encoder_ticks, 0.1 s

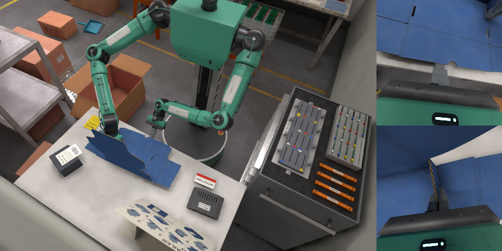R joints 56 42 -86 81 57 -51 53, 655 -265 23, 31 11 -95, -6 -99 -13, 3. L joints 50 2 -105 88 9 -82 101, 481 -120 19, 64 -3 -76, -6 -100 -1, 0. Torso joints 760. Base. Camera 1104 327 1249, -53 -19 -82, -41 91 5
2686,2528,1067,2973,2698,1472,2649,3,2620,2067,851,3052,2148,1113,3203,0,760,0,0,2048

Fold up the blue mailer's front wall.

2696,2491,1041,2950,2661,1408,2668,0,2627,2068,859,3055,2155,1111,3194,0,759,0,0,2048
